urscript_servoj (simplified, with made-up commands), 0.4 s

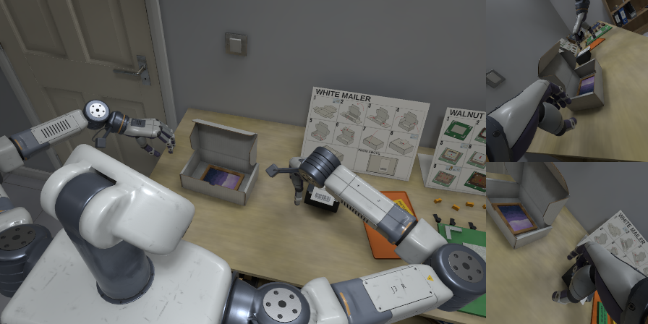R joints 77 63 -75 122 62 -68 45, 520 -212 120, 0 0 -100, 95 30 0, 53, tips 15 0 124, 15 93 126, 6 44 74, -10 40 66, -21 39 60. L joints 75 61 -81 91 134 -47 -64, 575 207 106, 12 -36 -93, -30 88 -38, 30, tips 15 -24 124, 21 -69 126, 4 -70 125, -13 -70 122, -27 -72 109. Torso joints 538. Base. Camera -141 -211 894, 67 15 -72, 24 -97 2
right: servoj([1.3488, 1.0918, -1.3176, 2.1261, 1.0762, -1.1905, 0.7770])
right: rq_move(114)
right: set_thumb([0.015, 0.000, 0.124])
right: set_index([0.015, 0.093, 0.126])
right: set_middle([0.006, 0.044, 0.074])
right: set_ring([-0.010, 0.040, 0.066])
right: set_little([-0.021, 0.039, 0.060])
left: servoj([1.3087, 1.0629, -1.4168, 1.5810, 2.3335, -0.8277, -1.1247])
left: rq_move(174)
left: set_thumb([0.015, -0.024, 0.124])
left: set_index([0.021, -0.069, 0.126])
left: set_middle([0.004, -0.070, 0.125])
left: set_ring([-0.013, -0.070, 0.122])
left: set_little([-0.027, -0.072, 0.109])
set_torso([0.538])
set_base([0.000, 0.000, 0.0000])

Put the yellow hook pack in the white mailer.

right: servoj([1.3112, 1.2388, -1.2785, 1.9118, 1.3179, -1.0282, 0.3154])
right: set_ring([-0.010, 0.041, 0.066])
right: set_little([-0.021, 0.039, 0.059])
left: set_thumb([0.015, -0.024, 0.125])
left: set_middle([0.004, -0.070, 0.126])
